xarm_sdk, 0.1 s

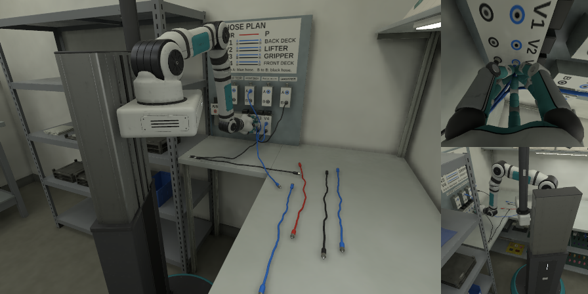R 430 597 141, 65 73 -20, 66 -41 63, 10, tips 0 -13 146, 12 -4 146, 8 11 146, -8 10 146, -12 -4 146. Base. Camera 224 -713 530, 1 93 -37, 100 -2 -2
arm.set_servo_cartesian([429.6, 596.7, 141.4, 107.8, -48.9, 124.9])
arm.set_gripper_position(53)
arm.move_thumb(0.0, -13.1, 146.4)
arm.move_index(12.4, -3.9, 146.3)
arm.move_middle(7.6, 10.5, 146.4)
arm.move_ring(-8.0, 9.9, 146.3)
arm.move_little(-12.1, -3.8, 146.4)
base.move(0.0, 0.0, 0.0)

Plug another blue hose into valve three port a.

arm.set_servo_cartesian([433.4, 604.9, 144.4, 107.4, -49.1, 125.6])
arm.set_gripper_position(34)
arm.move_thumb(0.0, -13.4, 146.5)
arm.move_index(11.6, -4.1, 146.4)
arm.move_middle(8.2, 10.0, 146.2)
arm.move_ring(-5.1, -6.6, 137.4)
arm.move_little(-7.0, 8.4, 141.6)
base.move(0.0, -0.1, 0.0)
